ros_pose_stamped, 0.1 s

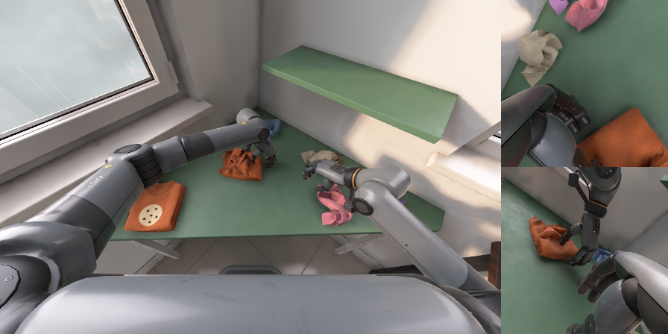R 423 -221 892, 16 12 -98, 80 56 20, 39, tips 17 19 124, 26 75 125, 6 75 125, -15 75 121. L 566 -45 815, 0 27 -96, 0 96 27, 46, tips 17 -16 123, 26 -79 125, 6 -78 125, -15 -79 121. Base. Head 0 54. Camera 123 0 1402, 58 0 -81, 0 -100 0
right_pose: {position: {x: 0.4227, y: -0.2213, z: 0.8922}, orientation: {x: 0.458, y: 0.883, z: 0.090, w: 0.043}}
right_gripper: {position: 0.0395}
right_thumb: {thumb_x: 0.0166, thumb_y: 0.0188, thumb_z: 0.1236}
right_index: {index_x: 0.0261, index_y: 0.0749, index_z: 0.1248}
right_middle: {middle_x: 0.0056, middle_y: 0.0747, middle_z: 0.1246}
right_ring: {ring_x: -0.0151, ring_y: 0.0752, ring_z: 0.1212}
left_pose: {position: {x: 0.5660, y: -0.0448, z: 0.8148}, orientation: {x: -0.002, y: 0.991, z: 0.135, w: 0.003}}
left_gripper: {position: 0.0463}
left_thumb: {thumb_x: 0.0171, thumb_y: -0.0156, thumb_z: 0.1233}
left_index: {index_x: 0.0264, index_y: -0.0785, index_z: 0.1249}
left_middle: {middle_x: 0.0056, middle_y: -0.0784, middle_z: 0.1247}
left_ring: {ring_x: -0.0155, ring_y: -0.0789, ring_z: 0.1207}
base: {forward: 0.0000, left: 0.0000, turn_left: 0.000}
head: {pan: 0.000, tilt: 0.949}

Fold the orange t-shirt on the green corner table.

right_pose: {position: {x: 0.4226, y: -0.2213, z: 0.8922}, orientation: {x: 0.457, y: 0.884, z: 0.089, w: 0.042}}
right_gripper: {position: 0.0394}
right_thumb: {thumb_x: 0.0168, thumb_y: 0.0182, thumb_z: 0.1239}
right_index: {index_x: 0.0259, index_y: 0.0755, index_z: 0.1245}
right_middle: {middle_x: 0.0056, middle_y: 0.0746, middle_z: 0.1246}
right_ring: {ring_x: -0.0150, ring_y: 0.0748, ring_z: 0.1213}
left_pose: {position: {x: 0.5661, y: -0.0449, z: 0.8116}, orientation: {x: -0.002, y: 0.991, z: 0.134, w: 0.003}}
left_gripper: {position: 0.0462}
left_thumb: {thumb_x: 0.0172, thumb_y: -0.0154, thumb_z: 0.1233}
left_index: {index_x: 0.0267, index_y: -0.0787, index_z: 0.1249}
left_middle: {middle_x: 0.0056, middle_y: -0.0787, middle_z: 0.1247}
left_ring: {ring_x: -0.0159, ring_y: -0.0787, ring_z: 0.1207}
